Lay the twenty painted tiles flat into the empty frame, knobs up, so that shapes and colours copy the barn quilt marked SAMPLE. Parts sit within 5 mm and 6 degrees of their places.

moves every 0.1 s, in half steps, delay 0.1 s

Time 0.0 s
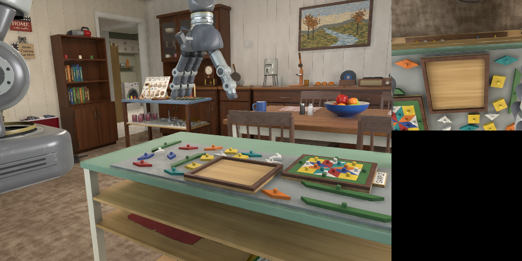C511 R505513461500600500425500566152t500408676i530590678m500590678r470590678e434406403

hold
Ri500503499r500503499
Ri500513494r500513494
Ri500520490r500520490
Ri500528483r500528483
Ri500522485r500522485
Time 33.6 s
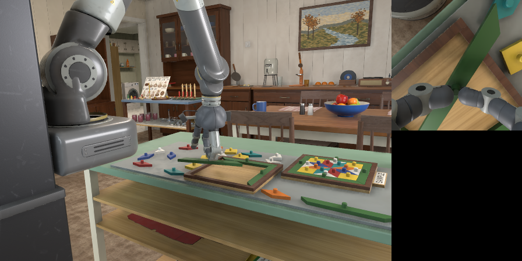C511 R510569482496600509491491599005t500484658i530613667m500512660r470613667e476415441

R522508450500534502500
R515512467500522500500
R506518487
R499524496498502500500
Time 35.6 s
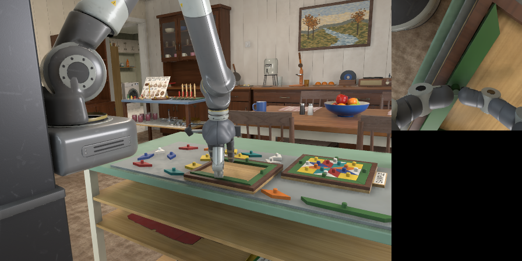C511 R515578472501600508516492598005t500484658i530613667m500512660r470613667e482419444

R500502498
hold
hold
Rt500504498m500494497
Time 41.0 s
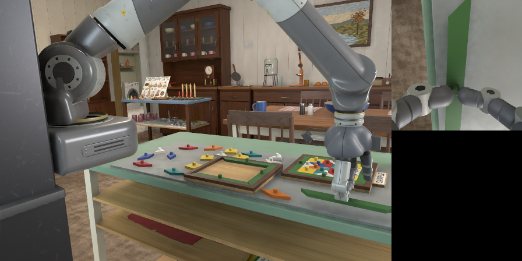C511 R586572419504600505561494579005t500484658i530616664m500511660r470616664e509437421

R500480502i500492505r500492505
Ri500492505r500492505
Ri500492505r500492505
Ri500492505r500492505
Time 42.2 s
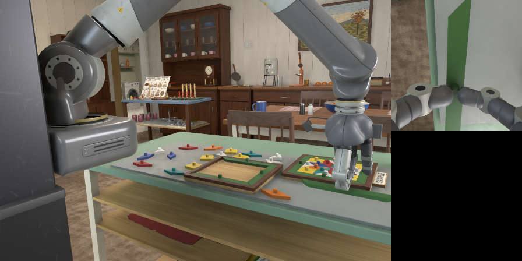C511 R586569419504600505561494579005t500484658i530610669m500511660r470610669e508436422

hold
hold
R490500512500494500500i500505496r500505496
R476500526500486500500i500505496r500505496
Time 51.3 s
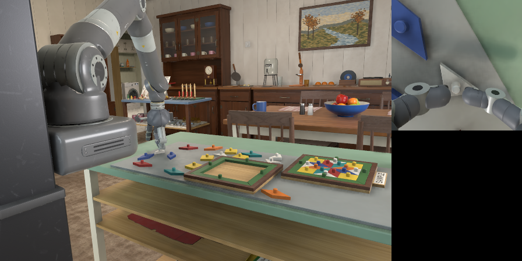C511 R457581572498600506468494594010t500482658i530624657m500515660r470625657e449446495

R500502500t500503500m500495500
Rt500504500m500495500
Rt500500499m500499499
Rt500501498i500498502m500496497r500497502
R500494500t500502498i500493506m500495497r500493506
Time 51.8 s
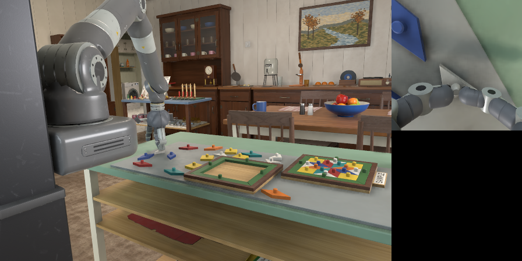C511 R457581572498600506468493594005t500484658i530624657m500512660r470624658e449446495

R500482500m500495498r500493506
R500464500t500503498i500492506m500495498r500492506
R500454498t500504498i500492506m500494497r500492506
R500458498t500505498i500492506m500493497r500492506
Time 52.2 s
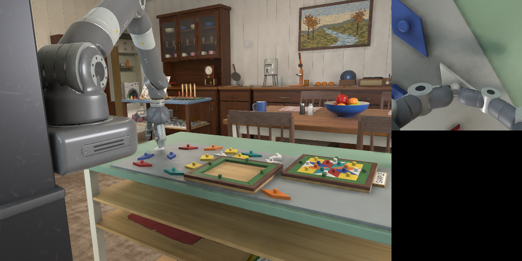C511 R457574572498600506468493594005t500484658i530615664m500512660r470615665e449442492

R500466500t500505497i500492505r500492505
R500480500i500492505m500492496r500492505
Ri500492505r500492505
Ri500492505r500492505
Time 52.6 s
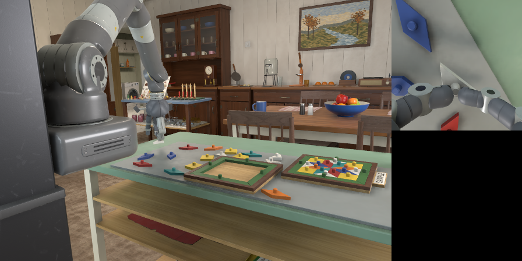C511 R457569572498600506468493594004t500484658i530606671m500512660r470605671e448439490

Ri500492505r500492504
hold
hold
Ri500499500r500497501
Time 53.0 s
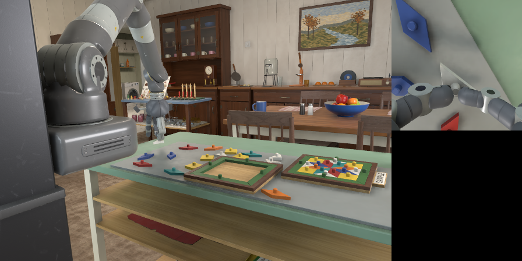C511 R457570572498600506468494594004t500484658i530598675m500512660r470596676e448440490

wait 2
Ri500506497r500506497
Rr500506497
R500500498i500506497
Ri500506497r500506497
R500500500i500505497r500506497
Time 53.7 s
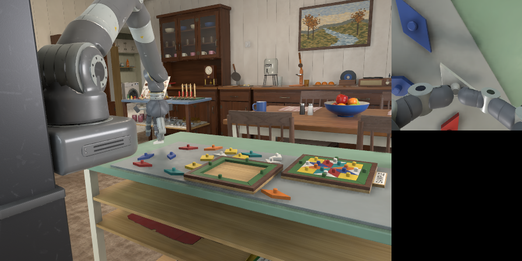C511 R457570572498600506468494594004t500484658i530604672m500512660r470601673e448439490

Ri500505497r500506497
Ri500505496r500505497
Ri500505496r500505497
hold
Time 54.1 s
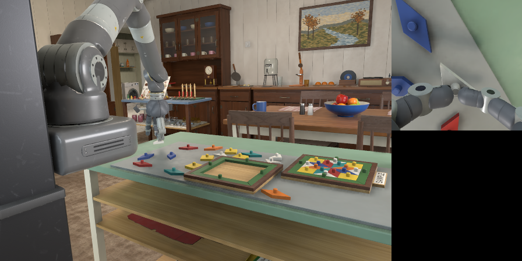C511 R457570572498600506468494594004t500484658i530610668m500512660r470608670e448440490

hold
R512500486i500512491r500512491
R524500472498502500500
R539498455498506500500i500511491r500512491
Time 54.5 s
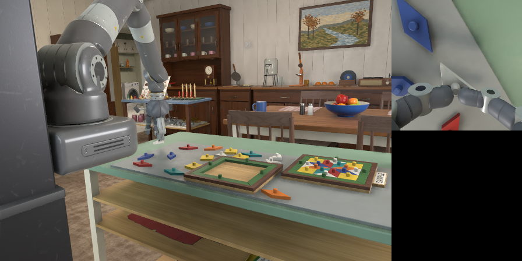C511 R459570569498600506468494595004t500484658i530621660m500512660r470618662e450438489

R551498441500508500500r500508493
R559500430500508500500i500503497
R563500427498508498500e519470467
R563500425498508498500e519472467
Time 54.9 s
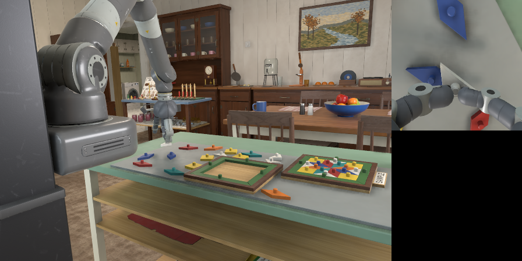C511 R470570556498600506474494596004t500484658i530626656m500512660r470625656e455431482

R561500425498510500500e525474466
R565500425498510500500
R565500425498508500500
R563500425498508498500
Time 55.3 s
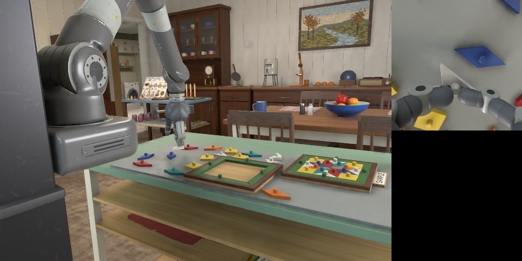C511 R484570539499600505480495598004t500484658i530626655m500512660r470626656e461426474

R563498427498510498500
R563500425498510500500
R565500425498508500500
R563500425498508500500
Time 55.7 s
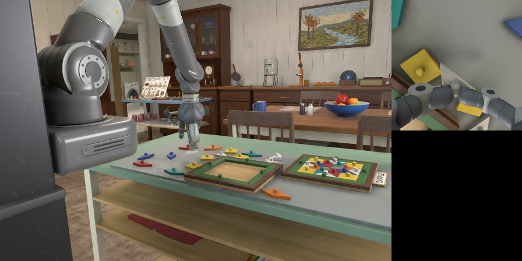C511 R498570522500600504487496599004t500484658i530626655m500512660r470626656e467423466

R561500427498508498500
R556502434498508498500
R547504442498508500500
R538508457
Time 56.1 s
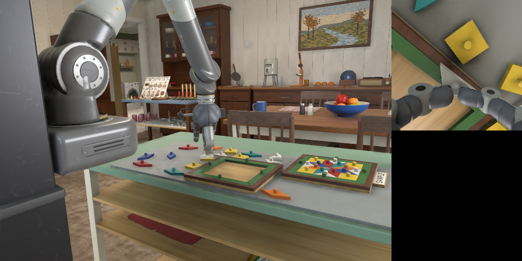C511 R511570507500600504493497600004t500484658i530626655m500512660r470626656e473421459

R524514474500504498500
R510522488
R501524496
R500516500
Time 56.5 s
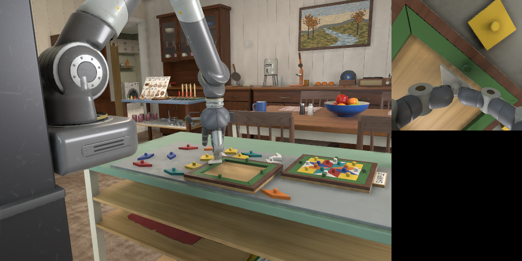C511 R515574502501600503496497600004t500484658i530626655m500512660r470626656e477423460

hold
hold
R500500498500500502500
R500502498
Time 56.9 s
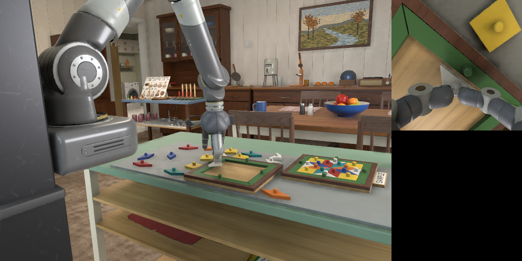C511 R515575502501600503496497600004t500484658i530626655m500512660r470626656e477424460

R500506498
R498510500
R498512502
R498510502
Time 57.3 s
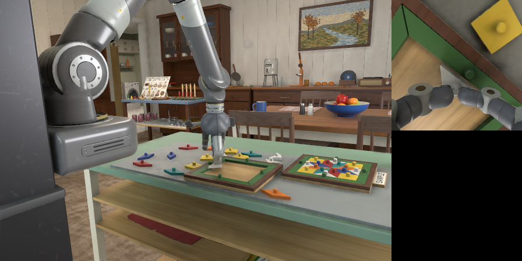C511 R515577502500600503496497600004t500484658i530626655m500512660r470626656e478425461

R496508503
R496506503
hold
R500500500502500502500
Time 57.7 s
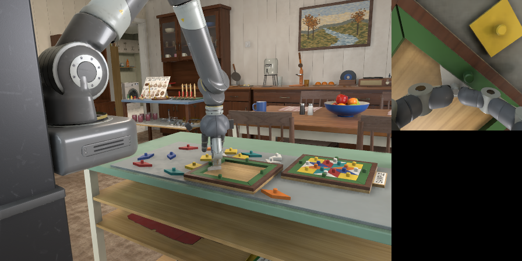C511 R514579502500600503496497600004t500484658i530626655m500512660r470626656e478426461

hold
hold
Rt500504498m500494497
Rt500501499m500498499
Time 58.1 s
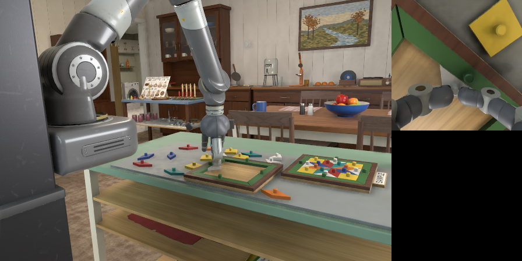C511 R514578502500600504496496600004t500484658i530626655m500512660r470626656e479425461

Rt500499500m500501500
Rt500498500m500502500
Rt500496500m500504500
Rt500494500m500508500
Rt500496500i500499501r500499501
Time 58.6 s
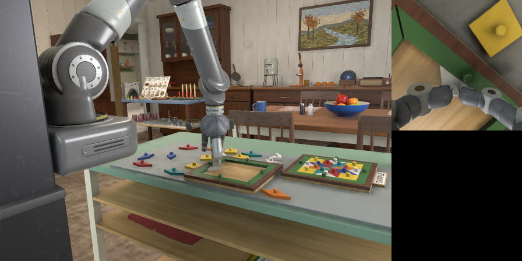C511 R514578502499600504496496600009t500482658i530626655m500514660r470626656e479425461

hold
hold
hold
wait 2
R500496500
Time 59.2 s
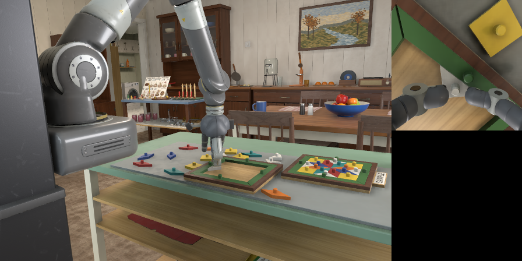C511 R514579502500600504496496600018t500479658i530625656m500520660r470625656e479425461

R500482500
R500468502500498500500
R502466514500490500500
R505472532500480500500
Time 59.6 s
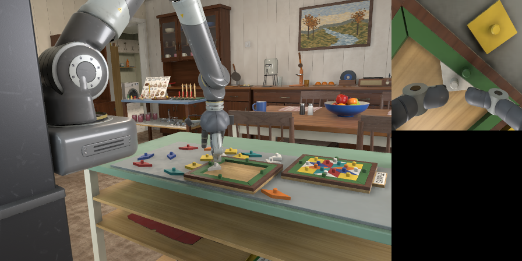C511 R514573503499600505492495600018t500479658i530625656m500520660r470625656e477423458

R511484555500470500500
R514494573500460500500
R516500585500452500500
R516502589502448500500e522540535
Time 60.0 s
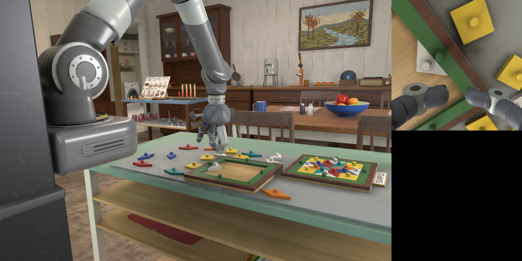C511 R517571518498600504463496593018t500479658i530625656m500520660r470625656e480427463

R517504590502448500500
R517508590502448500500
R517518580502454500500
R515524568502460500500
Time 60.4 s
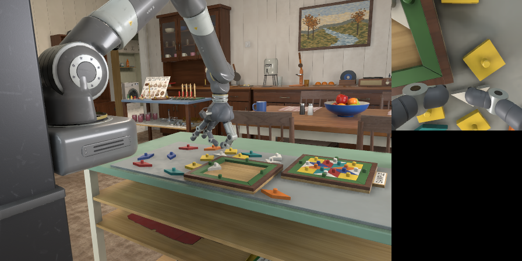C511 R521573538496600503430495572018t500478658i530625656m500520660r470625656e486439471

R508524551502470502500
R505520532502482500500
R502512514502492500500
R501502504
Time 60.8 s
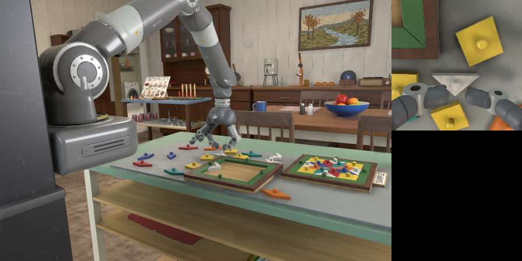C511 R522577546495600503420494559018t500478658i530625656m500520660r470625656e489447475

hold
hold
R500512500t500506500m500496500
R500524500m500495500
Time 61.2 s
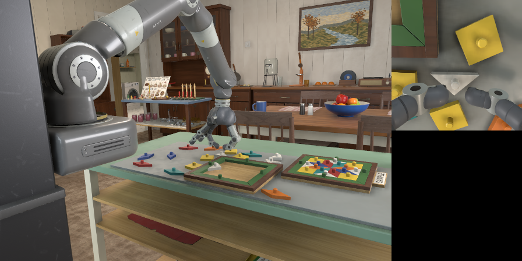C511 R523578546495600503420494559017t500479658i530625656m500519660r470625656e489447475

R500522500t500506500m500495500
R500510500502500498500t500504500m500495500
Rt500503500m500495500
Rt500503500m500495500
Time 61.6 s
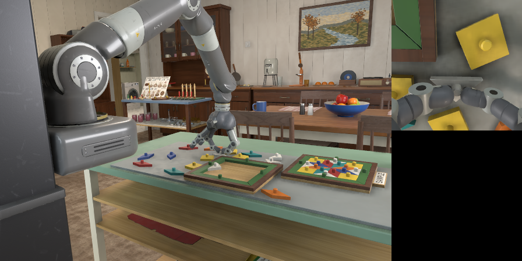C511 R522581546496600504420494559006t500485658i530625656m500514661r470625656e490449476

Rt500500499i500499501m500498498r500499501
Rt500501498i500494505m500496497r500494505
R500494498i500493506r500493506
R500482498t500503498i500493506m500495498r500493506
R500464500t500504498i500492506m500494498r500492506
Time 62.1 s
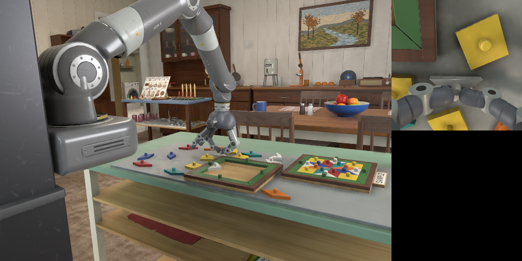C511 R522580546496600504420494559005t500485658i530620661m500513660r470620661e489447476

R500456500i500492506m500493497r500492506
R500458500t500505498i500492506r500492506
R500466500t500505497i500492505m500492496r500492505
R500480500i500492505r500492505
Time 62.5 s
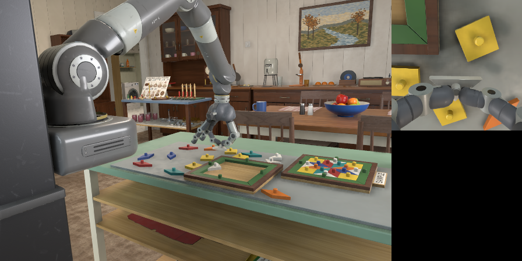C511 R522571546496600504420494559005t500485658i530611668m500512660r470611668e487442473

Ri500492505r500492505
Ri500492505r500492505
hold
Ri500504498r500504498
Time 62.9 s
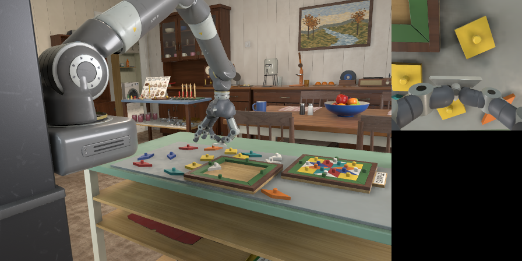C511 R523570546496600504420494559005t500485658i530600674m500512660r470600674e487442473

Ri500506497r500506497
hold
Ri500505497r500505497
hold
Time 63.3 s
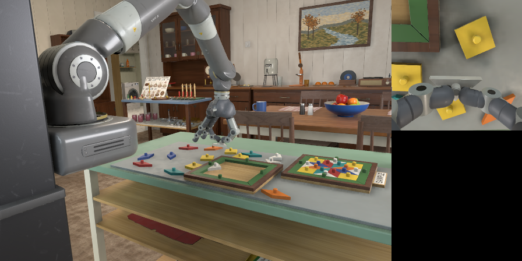C511 R522570546496600504420494559005t500485658i530609670m500512660r470609670e487442473

hold
Ri500502499r500502499
Ri500502499r500502499
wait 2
R499500484i500505496r500505496
R498500464i500506495r500506496
R498498439i500507495r500507495
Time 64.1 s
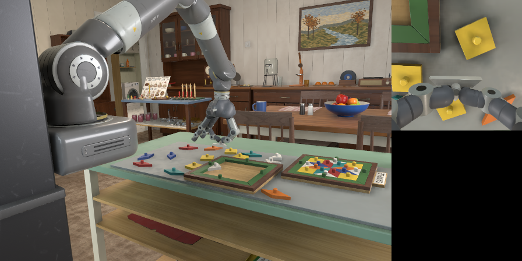C511 R522570543496600504420494559005t500485658i530612667m500512660r470612667e487440471

R497498421i500509492r500508493
R495500410i500510492r500506495
R494500404i500508493
R496500401498498500500
